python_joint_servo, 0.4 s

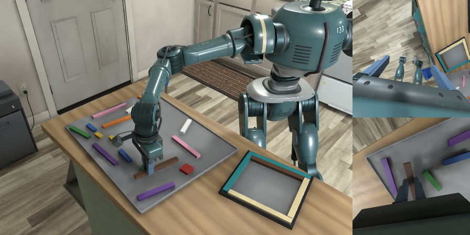R joints 47 81 -48 66 -96 87 49, 385 -641 912, -1 -1 -100, -92 -40 1, 16. L joints 125 17 -105 71 -57 97 -128, 497 79 1182, 0 0 -100, 0 -100 0, 110. Torso joints 395. Base. Camera 1068 -653 1602, -80 12 -59, 14 99 0
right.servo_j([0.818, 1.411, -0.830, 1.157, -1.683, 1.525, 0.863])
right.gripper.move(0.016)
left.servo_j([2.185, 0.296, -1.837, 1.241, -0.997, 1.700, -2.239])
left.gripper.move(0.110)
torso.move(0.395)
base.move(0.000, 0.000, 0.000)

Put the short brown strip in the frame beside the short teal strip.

right.servo_j([0.851, 1.367, -0.831, 1.459, -1.748, 1.651, 1.050])
right.gripper.move(0.010)
